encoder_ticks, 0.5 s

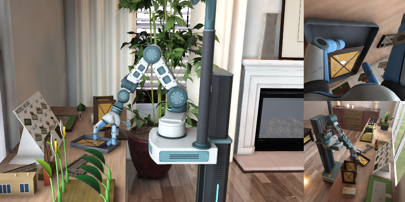R joints 106 -95 25 130 -23 3 -33, 421 -101 46, 42 32 -85, 76 38 52, 67, tips 0 -44 158, 123 0 139, 0 42 158, -123 0 139. Torso joints 572. Base. Camera 269 1534 673, -7 -97 -24, -100 6 3
3253,965,2333,3522,1781,2079,1670,67,0,-44,158,123,0,139,0,42,158,-123,0,139,572,0,0,2048

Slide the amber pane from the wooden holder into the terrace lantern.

3265,942,2301,3561,1787,2069,1677,70,0,-45,158,124,0,138,0,44,158,-124,0,139,572,0,0,2048
